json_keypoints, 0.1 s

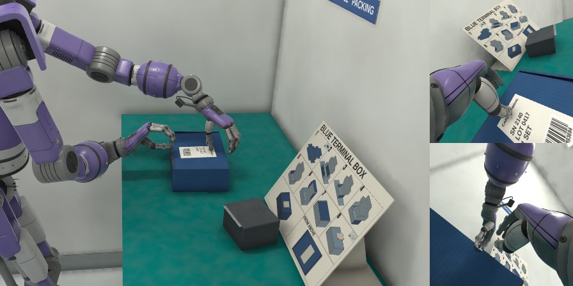R 462 11 944, 91 -32 -27, 29 5 95, 11, tips 15 34 124, 21 60 125, 4 60 125, -13 60 121. L 617 -31 924, 6 -18 -98, -66 73 -17, 54, tips 15 -12 125, 21 -80 125, 4 -81 125, -12 -81 121. Base. Camera 97 -1344 1646, 32 84 -45, 94 -33 6
{"right": {"points": [352.7, 49.5, 975.9, 457.3, 10.4, 929.3, 466.4, 11.8, 958.8], "thumb": [15.3, 33.9, 123.8], "index": [21.5, 60.0, 125.4], "middle": [3.8, 59.5, 125.0], "ring": [-12.5, 60.5, 121.2]}, "left": {"points": [610.6, -10.0, 1042.0, 593.1, -4.0, 917.8, 641.9, -58.2, 930.4], "thumb": [15.3, -11.6, 124.7], "index": [21.1, -80.3, 125.1], "middle": [3.9, -80.9, 125.3], "ring": [-12.1, -80.8, 121.3]}, "base": [0.0, 0.0, 0.000]}

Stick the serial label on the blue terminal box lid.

{"right": {"points": [332.0, 42.3, 977.6, 436.3, 2.9, 930.1, 446.1, 4.5, 962.0], "thumb": [15.4, 32.7, 123.9], "index": [21.5, 60.8, 125.4], "middle": [3.8, 60.0, 125.1], "ring": [-12.5, 61.5, 121.2]}, "left": {"points": [609.8, -9.7, 1038.1, 592.6, -3.9, 913.8, 641.3, -58.0, 926.5], "thumb": [14.8, -11.3, 124.8], "index": [21.0, -79.5, 125.8], "middle": [3.9, -80.6, 124.5], "ring": [-12.1, -80.7, 121.2]}, "base": [0.2, 0.1, 0.000]}
